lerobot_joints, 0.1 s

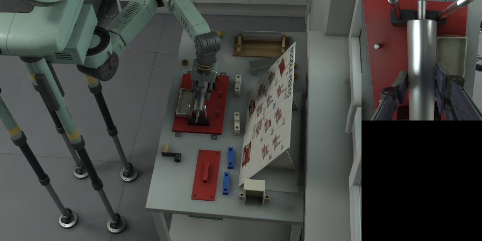R joints -68 98 81 125 68 94 32, 575 8 75, -15 -9 -98, -99 1 15, 35. Torso joints 619. Base. Camera 840 -1179 1560, -17 57 -80, 98 15 -11
{"j1.pos": -67.6, "j2.pos": 97.6, "j3.pos": 80.7, "j4.pos": 124.8, "j5.pos": 68.3, "j6.pos": 93.7, "j7.pos": 31.5, "grip.pos": 29, "t1.pos": 618.9, "forward.pos": 0.0, "left.pos": 0.0, "turn_left.pos": 0.0}

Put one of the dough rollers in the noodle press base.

{"j1.pos": -68.0, "j2.pos": 97.2, "j3.pos": 80.8, "j4.pos": 125.2, "j5.pos": 68.7, "j6.pos": 93.2, "j7.pos": 31.3, "grip.pos": 21, "t1.pos": 619.0, "forward.pos": -0.2, "left.pos": 0.2, "turn_left.pos": 0.0}
